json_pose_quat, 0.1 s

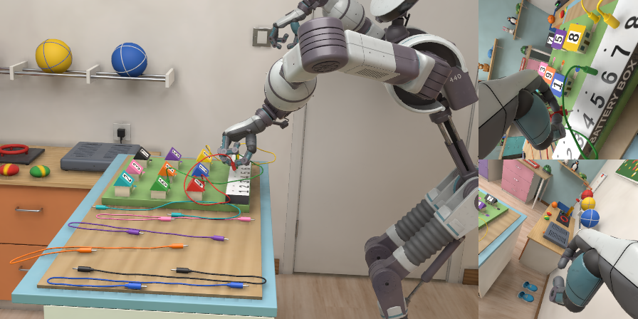R 523 -457 401, -1 0 -100, 100 0 -1, 8, tips 24 38 133, 27 78 136, 8 54 93. L 643 251 108, 13 52 -84, -97 24 0, 0, tips 25 -45 133, 27 -71 136, 9 -56 80. Base. Camera 457 2134 688, 8 -96 -28, -99 -10 5
{"right": {"position": [0.523, -0.457, 0.401], "rotation": [0.004, -0.707, -0.707, 0.000], "gripper": 0.008, "thumb": [0.024, 0.038, 0.133], "index": [0.027, 0.078, 0.136], "middle": [0.008, 0.054, 0.093]}, "left": {"position": [0.643, 0.251, 0.108], "rotation": [0.223, -0.590, 0.756, 0.173], "gripper": 0.000, "thumb": [0.025, -0.045, 0.133], "index": [0.027, -0.071, 0.136], "middle": [0.009, -0.056, 0.080]}, "base": [0.000, 0.000, 0.000]}

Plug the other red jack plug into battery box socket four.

{"right": {"thumb": [0.024, 0.039, 0.133], "middle": [0.008, 0.054, 0.092]}, "left": {"position": [0.643, 0.251, 0.109], "rotation": [0.223, -0.590, 0.757, 0.172], "thumb": [0.025, -0.048, 0.131], "index": [0.028, -0.067, 0.134], "middle": [0.009, -0.056, 0.081]}}
